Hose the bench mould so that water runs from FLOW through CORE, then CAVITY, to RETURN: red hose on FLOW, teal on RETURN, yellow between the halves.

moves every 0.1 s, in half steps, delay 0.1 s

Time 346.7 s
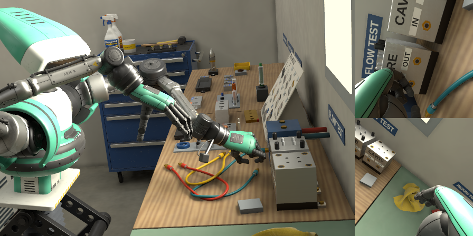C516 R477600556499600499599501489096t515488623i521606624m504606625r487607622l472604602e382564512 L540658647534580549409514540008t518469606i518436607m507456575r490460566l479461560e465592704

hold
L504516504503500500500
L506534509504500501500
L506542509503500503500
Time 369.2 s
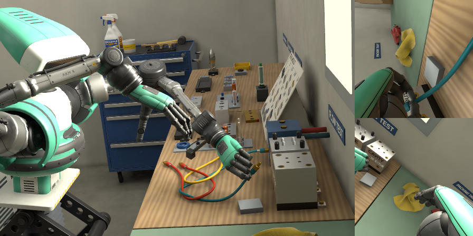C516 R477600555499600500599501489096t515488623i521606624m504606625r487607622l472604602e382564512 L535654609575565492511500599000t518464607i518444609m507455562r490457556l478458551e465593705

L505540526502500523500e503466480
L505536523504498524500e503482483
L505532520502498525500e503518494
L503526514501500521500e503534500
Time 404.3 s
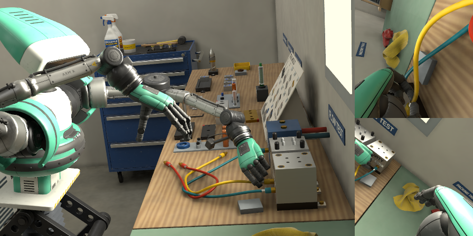C516 R477600555499600499599501489096t515488623i521606624m504606625r487607622l472604602e382563512 L542661609551585490519500598000t518464606i519445608m506456566r490458558l478459552e467603694

Lt500507501i499492500m500500502r500501505
L499500499t500504500i499496500m500500502r500500502
Lt500501500i500499500m500500503r500500502
L500500500t500499500i500501500r500500501
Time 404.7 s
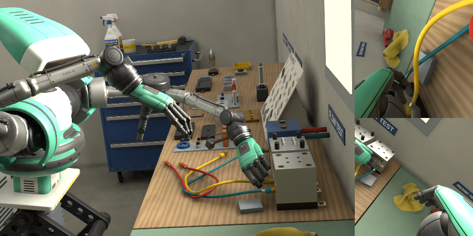C516 R477600555499600499599501489096t515488623i521606624m504606625r487607622l472604602e382563512 L543661609551585490519500598009t518470607i518435608m507456571r490460565l479461559e467603694

hold
hold
hold
L494474500
L486448503500498500500
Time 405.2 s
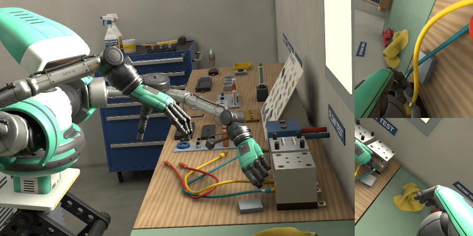C516 R477600555499600499599501489096t515488623i521606624m504606625r487607622l472604602e382563512 L543661609551585490519500598008t518470606i518436608m507456574r490460566l479461559e467603694

L470430518501484499500
L454434533501468499500e482396556
L451450542501458499500e474376542
Re500500500 L457472547500456500500e470388524
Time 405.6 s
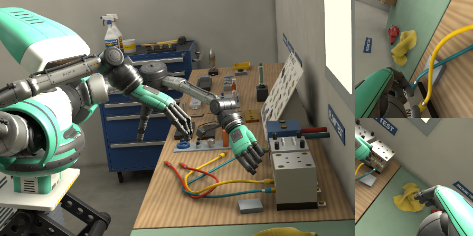C516 R477600555499600500599501489096t515488623i521606624m504606625r487607622l472604602e382563512 L537649612553585497508499600008t518470606i518436608m507456574r490460566l479461559e465590702

L460488547500454500500e473428524
L457490553500448500500e475458532
L454492559500442500500
L451492564500438497500
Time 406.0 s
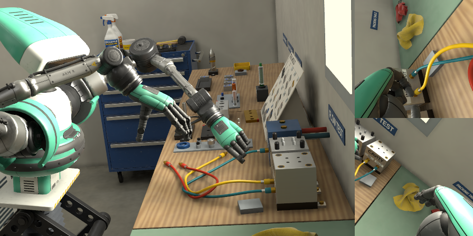C516 R477600555499600500599501489096t515488623i521606624m504606625r487607622l472604602e382563512 L528645623552585514476499597008t518470606i518436608m507456574r490460566l479461559e459573708

L448494567500434497500
L445496570501432499500e488488514
L445496570504432499500e490482507
L447500571504434499500e494486497
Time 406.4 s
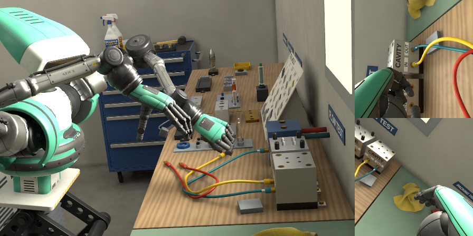C516 R477600555499600499599501489096t515488623i521606624m504606625r487607622l472604602e382563512 L517644638542584534436500577008t518470606i518436608m507456574r490460566l479461559e456571715

L448504570504434499500e497486491
L451510570503432500500
L451514567504432501500
L452522566504432501500
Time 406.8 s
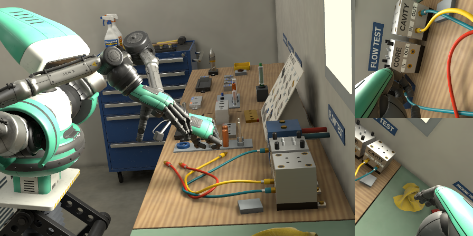C516 R477600555499600499599501489096t515488623i521606624m504606625r487607622l472604602e382563512 L507645651526583549411501545008t518470606i518436608m507456574r490460566l479461559e455568714

L455528563504434501500e513512482
L457536562506434503500e516520482
L458538560506434503500e516524485
L461538555504438501500e513522490
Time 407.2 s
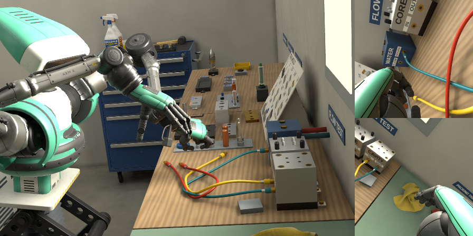C516 R477600555500600499599500489096t515488623i521606624m504606625r487607622l472604602e382563512 L495650667497582556400501495008t518470606i518436608m507456574r490460566l479461559e457571712

L468532548504446501500e509514494
L474526536503458503500e507516496
L481518527501470501500e504512499
L488510514501484501500e503508500
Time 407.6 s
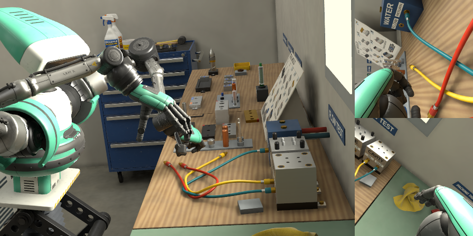C516 R477600555499600499599500489096t515488623i521606624m504606625r487607622l472604602e382563512 L488657677476581553409500458008t518470606i518436608m507456574r490460566l479461559e458575712

hold
hold
hold
L499518501
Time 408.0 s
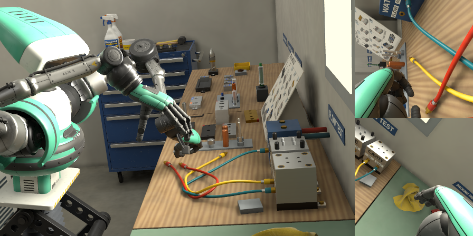C516 R477600555499600499599500489096t515488623i521606624m504606625r487607622l472604602e381563512 L486659679471581551413500451008t518470606i518436608m507456574r490460566l479461559e459575712

L499536504501500499500
L497544506
L497540506501500499500
L497534503501500499500
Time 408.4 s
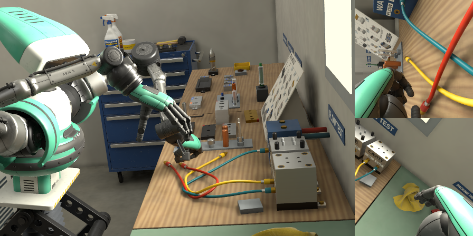C516 R477600555499600499599501489096t515488623i521606624m504606625r487607622l472604602e381563512 L486664679472581552413501451008t518470606i518436608m507456574r490460566l479461559e460579711

L497526503
L499522501
L500518500
L500512500
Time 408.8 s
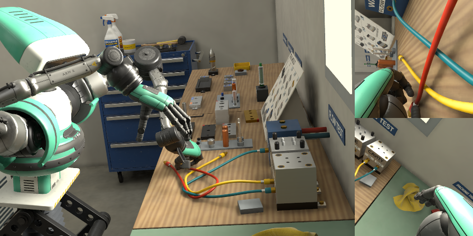C516 R477600555499600499599500489096t515488623i521606624m504606625r487607622l472604602e381563512 L486670680472580553413502451008t518470606i518436608m507456574r490460566l479461559e462582709

hold
hold
Lt501498500i500503500
Lt501496500i501505500
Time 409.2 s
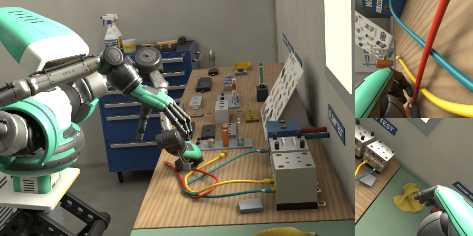C516 R477600555499600499599500489096t515488623i521606624m504606625r487607622l472604602e381563512 L486672680472580552413502451008t517470606i518436608m507456574r490460566l479461559e462583709

hold
Li501505500
Lt500498500i500505500
Lt500498500
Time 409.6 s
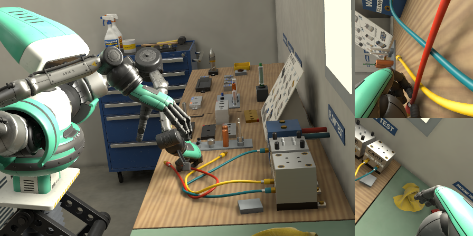C516 R477600555499600499599500489096t515488623i521606624m504606625r487607622l472604602e382563512 L486672680472581552413502451003t517466606i519441607m507456574r490460566l479461559e462583709

Lt500498500i500504500
Lt501498499i501503499
L497502500t501491495i502510495m500500498r500500498l500499498
Lt502484490i503516490m500500497r500500497l501500497
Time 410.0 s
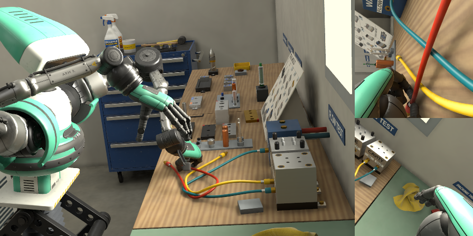C516 R477600555499600499599500489096t515488623i521606624m504606625r487607622l472604602e382563512 L486672680472581552413502451000t517465606i518443608m507456574r490460566l479461559e462583709

Lt502483490i503517489m500500497l501499497
Lm500500497r500500497l501499497
Lm500500497r500500497
Lm500500497l500500498
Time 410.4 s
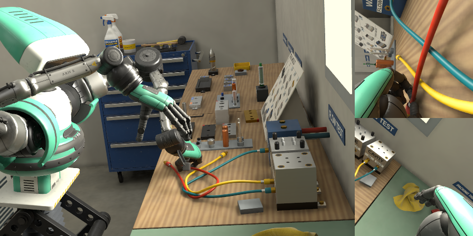C516 R477600555499600499599500489096t515488623i521606624m504606625r487607622l472604602e382563512 L486672680472581552413502451000t518463605i519445607m507456571r490460563l479461556e462583709

Lm500500497r500500497l500500498
Lm500500497l500500498
Lt501486493i502514492m500500497r500499497l500499498
Lt501485492i502515491m500500497l500499498
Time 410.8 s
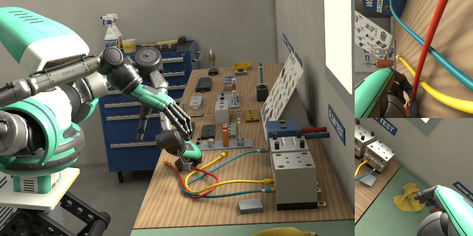C516 R477600555499600499599500489096t515488623i521606624m504606625r487607622l472604602e382563512 L486672680472581553413502451000t518463605i519445607m507456567r490460560l479460554e462583709

Lt502484491i503517490r500499498
L500494500t502483490m500499498r500499498l500499499
L500472500500502500500e494482503
L506448497500510500500t502485492i503515491r500499499l500499499e489464508
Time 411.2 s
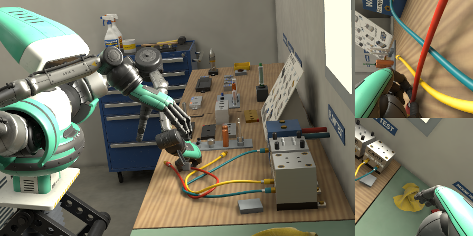C516 R477600555499600499599501489096t515488623i521606624m504606625r487607622l472604602e381563512 L486672679472581552413502451000t518463605i519445607m507456563r490459557l478459551e462583709

L516430488500528500500t501487493i502513492r500498499e480450514
L524422479500546500500t501491496i502509495m500500499
L532426475500556500500t500492496i501509496
L536432474499560501500t500491496i500510495
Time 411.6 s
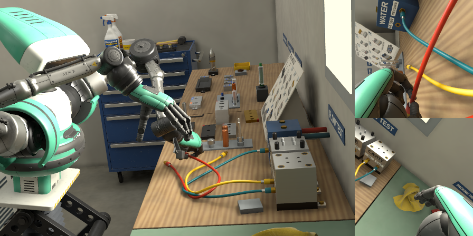C516 R477600555499600499599501489096t515488623i521606624m504606625r487607622l472604602e382564512 L489659677483580557405502468000t518464606i520445608m507455563r490457556l478458551e458574712

L539448471500562503500t501489494i501512493e471482542
L542462468500564500500t502486493i503513492m500500501e477508551
L544476468500562500500t502484491i504515490e482530553
L547482468499562501500t502483490i503517489e479522548
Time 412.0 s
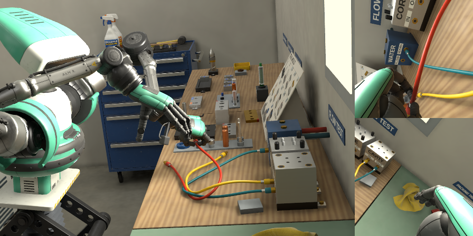C516 R477600555499600499599501489096t515488623i521606624m504606625r487607622l472604602e382564512 L498648671508580559401501512000t518464606i519445608m507455562r490457555l478458550e452570720

L550492468499562501500t502482489i504517488e480520542
L551498467499562501500e482532542
L551504467499562501500e485534537
L554504467497564500500e485522528
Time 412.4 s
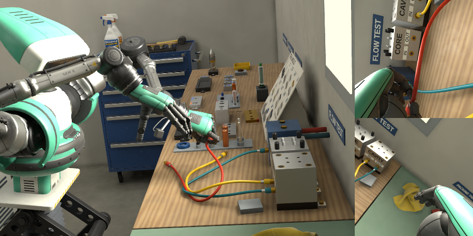C516 R477600555499600499599501489096t515488623i521606624m504606625r487607622l472604602e382563512 L509645664532580550415500553000t518464606i519445608m507455563r490457555l478458550e449575729

L556506468497564500500e488512520
L554508470499562501500e498522510
L554508467499562501500e506518500
L553508468499560501500e511514492
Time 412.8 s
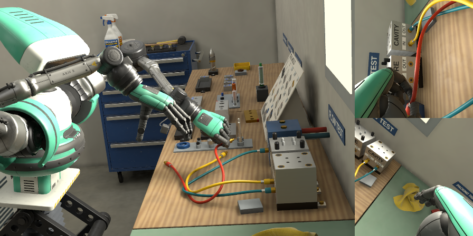C516 R477600555499600499599500489096t515488623i521606624m504606625r487607622l472604602e382563512 L521646656550580532447499585000t518464606i519445608m507455563r490457555l478458550e447579732

L547506474499554501500e514510486
L541504477499546501500e516508482
L540502478497542500500e521526482
L539502479497540500500e521550488
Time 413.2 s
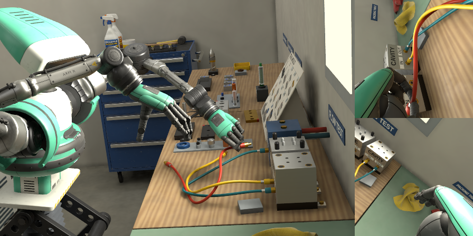C516 R477600555499600499599500489096t515488623i521606624m504606625r487607622l472604602e382563512 L531647650558581511483499598000t518464606i519445608m507455563r490457555l478458550e450581730

L533504482499536501500
L523504486500528500500
L513500490499518499500
L506498494
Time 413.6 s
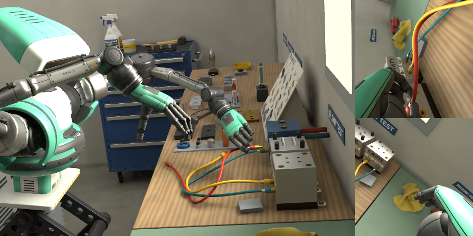C516 R477600555499600499599501489096t515488623i521606624m504606625r487607622l472604602e382563512 L538647645558581496507500600000t518464606i519445608m507455563r490457555l478458550e454590727

hold
hold
L499500501
hold
hold
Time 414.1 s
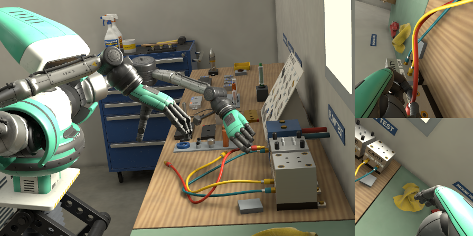C516 R477600555499600499599501489096t515488623i521606624m504606625r487607622l472604602e382563512 L539647645559581494510500599000t518464606i519445608m507455563r490457555l478458550e455592726

hold
L500522500500508500500
L500546503500514497500
L501560504500516497500
L504552504499514496500
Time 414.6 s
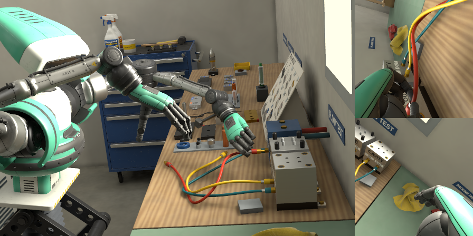C516 R477600555500600499599500489096t515488623i521606624m504606625r487607622l472604602e382563512 L539650645558581492514500599000t518464606i519445608m507455563r490457555l478458550e455596726

L508536500499510499500
L511520497
L509506497500502500500
hold
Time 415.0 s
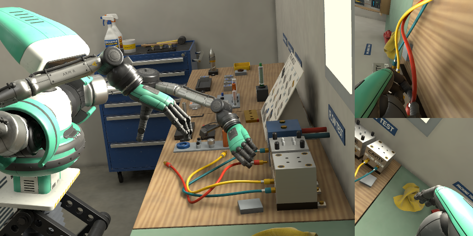C516 R477600555499600499599501489096t515488623i521606624m504606625r487607622l472604602e382563512 L541660645559580486522500598000t518464606i519445608m507455563r490457555l478458550e456603725

L500500500
Le501494499
hold
hold
